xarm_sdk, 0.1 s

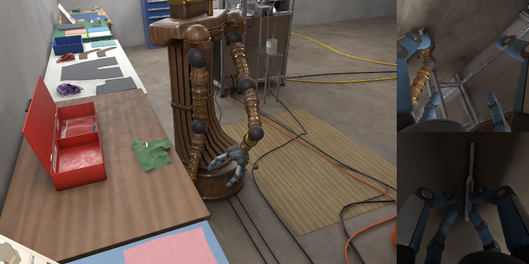R 120 -477 28, 1 0 -100, 100 3 1, 38, tips 0 -27 179, 29 0 175, 0 30 175, -27 0 179. L 406 -545 595, -44 -40 -81, 70 -72 -2, 160, tips 0 89 179, 90 0 179, 0 -90 179, -90 0 179. Base. Camera 958 -1676 1599, -46 73 -51, 86 51 -3
right.set_servo_cartesian([120.3, -476.8, 28.2, 179.7, 0.2, 91.6])
right.set_gripper_position(166)
right.move_thumb(0.0, -27.5, 179.0)
right.move_index(28.6, 0.0, 175.0)
right.move_middle(-0.1, 30.2, 175.5)
right.move_ring(-27.1, -0.3, 178.8)
left.set_servo_cartesian([405.6, -544.8, 594.6, -178.3, 36.0, 45.0])
left.set_gripper_position(695)
left.move_thumb(0.0, 89.4, 178.5)
left.move_index(89.6, 0.1, 178.9)
left.move_middle(0.0, -89.9, 178.7)
left.move_ring(-90.1, 0.0, 179.1)
base.move(0.0, 0.0, 0.0)

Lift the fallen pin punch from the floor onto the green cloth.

right.set_servo_cartesian([119.9, -473.2, 23.0, 179.9, 0.1, 91.6])
right.set_gripper_position(218)
right.move_thumb(0.0, -27.8, 178.8)
right.move_index(44.0, 0.7, 181.5)
right.move_middle(0.4, 40.2, 181.3)
right.move_ring(-27.2, -0.3, 178.7)
left.set_servo_cartesian([405.6, -544.9, 594.4, -178.2, 36.0, 45.1])
left.set_gripper_position(694)
left.move_thumb(0.0, 89.6, 178.5)
left.move_index(90.2, 0.1, 178.4)
left.move_middle(0.0, -89.4, 178.5)
left.move_ring(-90.2, 0.0, 178.5)
base.move(-0.1, 0.2, 0.0)
